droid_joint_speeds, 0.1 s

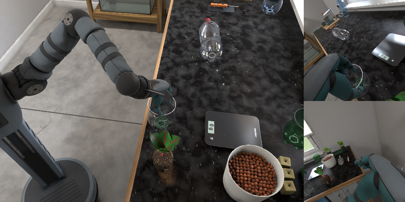R joints 67 46 -15 118 -87 80 -109, 394 -71 357, -10 84 -54, 98 17 9, 96, tips 15 -12 123, 21 106 124, 4 106 125, -13 107 122, -28 104 102. L joints -15 134 1 90 -86 86 -55, 385 513 216, 16 10 -98, 40 -91 -3, 25, tips 15 -19 124, 15 -75 125, 6 -43 74, -10 -40 66, -22 -39 59. Torso joints 699. Camera 767 203 849, -52 36 -78, 58 81 -2

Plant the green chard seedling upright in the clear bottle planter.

[0.02, 0.00, 0.00, -0.01, 0.00, 0.01, 0.01, 0.00, 0.000, 0.000, 0.000, 0.000, 0.000, 0.000, 0.000, 0.000, 0.000, 0.000, 0.000, 0.000, 0.000, 0.000, 0.000, -0.49, 0.05, 0.72, 0.01, -0.36, 0.13, 0.62, 0.74, 0.000, 0.000, 0.000, 0.000, 0.000, 0.000, 0.000, 0.000, 0.000, 0.000, 0.000, 0.000, 0.000, 0.000, 0.000, -0.005]
